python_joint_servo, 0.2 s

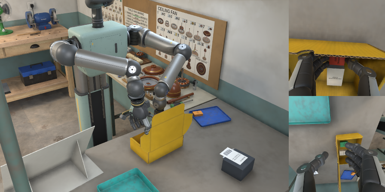R joints 109 20 -114 77 -69 28 -32, 618 -102 1050, -3 17 -98, -100 0 3, 44, tips 0 -32 145, 23 30 146, 0 30 147, -23 30 146. L joints 86 22 -115 94 -64 -6 72, 493 103 826, -1 0 -100, 0 100 0, 37, tips 0 29 144, 23 -26 146, 0 -26 146, -23 -25 147. Torso joints 788. Base. Camera 1515 -747 1834, -70 52 -48, 59 80 0
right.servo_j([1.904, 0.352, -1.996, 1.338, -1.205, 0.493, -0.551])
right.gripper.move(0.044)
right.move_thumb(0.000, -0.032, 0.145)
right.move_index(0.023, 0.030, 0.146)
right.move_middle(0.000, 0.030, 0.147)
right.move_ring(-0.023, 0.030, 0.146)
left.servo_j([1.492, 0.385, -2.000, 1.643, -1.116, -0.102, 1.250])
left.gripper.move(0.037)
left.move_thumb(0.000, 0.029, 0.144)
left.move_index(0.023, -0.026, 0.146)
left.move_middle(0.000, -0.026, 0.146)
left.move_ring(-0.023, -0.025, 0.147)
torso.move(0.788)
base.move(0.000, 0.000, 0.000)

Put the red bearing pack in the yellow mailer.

right.servo_j([1.904, 0.351, -1.997, 1.336, -1.205, 0.494, -0.552])
left.servo_j([1.484, 0.383, -2.003, 1.635, -1.108, -0.107, 1.244])
left.gripper.move(0.022)
left.move_thumb(0.000, 0.014, 0.140)
left.move_index(0.023, -0.019, 0.145)
left.move_middle(0.000, -0.018, 0.145)
left.move_ring(-0.023, -0.018, 0.145)
